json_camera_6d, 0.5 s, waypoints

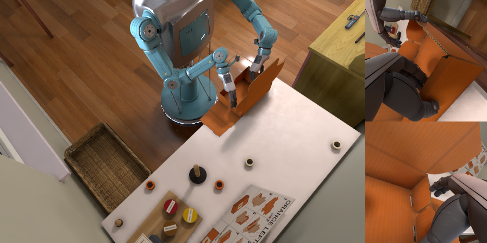R 245 -132 1321, 15 55 83, 19 80 -56, 96, tips 17 -23 117, 21 117 118, 4 117 119. L 405 -229 1358, 37 62 69, 70 -68 23, 24, tips 14 -27 123, 21 -66 124, 4 -67 124. Base. Camera 2021, -11 -43 -90
{"right": {"position": [0.245, -0.132, 1.321], "rotation": [0.972, -0.236, -0.015, 0.187, 0.804, -0.564], "gripper": 0.096, "thumb": [0.017, -0.023, 0.117], "index": [0.021, 0.117, 0.118], "middle": [0.004, 0.117, 0.119]}, "left": {"position": [0.405, -0.229, 1.358], "rotation": [-0.608, -0.401, 0.685, 0.701, -0.676, 0.227], "gripper": 0.024, "thumb": [0.014, -0.027, 0.123], "index": [0.021, -0.066, 0.124], "middle": [0.004, -0.067, 0.124]}, "base": [0.000, 0.000, 0.000]}

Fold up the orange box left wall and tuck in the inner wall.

{"right": {"position": [0.245, -0.129, 1.326], "rotation": [0.974, -0.228, -0.009, 0.187, 0.819, -0.542], "gripper": 0.096, "thumb": [0.017, -0.023, 0.118], "index": [0.021, 0.107, 0.122], "middle": [0.004, 0.117, 0.119]}, "left": {"position": [0.412, -0.216, 1.366], "rotation": [-0.570, -0.342, 0.747, 0.679, -0.708, 0.194], "gripper": 0.031, "thumb": [0.016, -0.024, 0.124], "index": [0.021, -0.069, 0.125], "middle": [0.004, -0.070, 0.124]}, "base": [0.000, 0.000, 0.000]}
